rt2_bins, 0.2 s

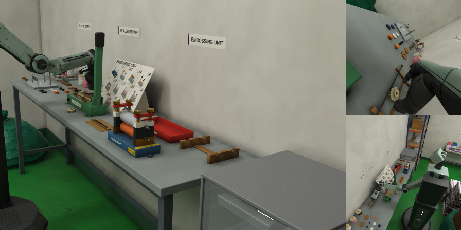R -190 698 59, -3 37 -93, -100 -1 3, 36, tips 19 18 149, 19 94 150, 8 52 89, -14 48 79. Base. Camera 1986 -218 534, -79 55 -26, 57 82 3

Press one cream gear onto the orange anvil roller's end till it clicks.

0 128 128 129 128 128 128 175 128 128 128 128 128 128 128 128 128 128 128 128 128 128 128
